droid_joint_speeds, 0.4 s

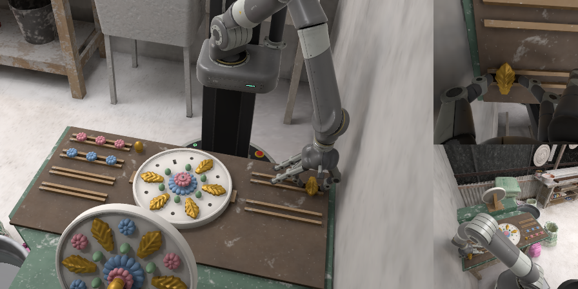R joints -43 36 -3 109 -7 41 120, 454 338 814, 0 0 -100, -5 -100 0, 53, tips 0 -39 176, 30 125 157, 0 37 178, -30 122 159. Torso joints 714. Camera 1484 138 1959, -70 -8 -70, -16 99 4

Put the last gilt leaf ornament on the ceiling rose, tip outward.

[0.00, 0.00, 0.00, 0.00, 0.00, 0.00, 0.00, 0.85, 0.000, 0.031, 0.000, 0.000, 0.000, 0.000, 0.000, -0.031, 0.000, 0.000, -0.004, 0.004, 0.000]
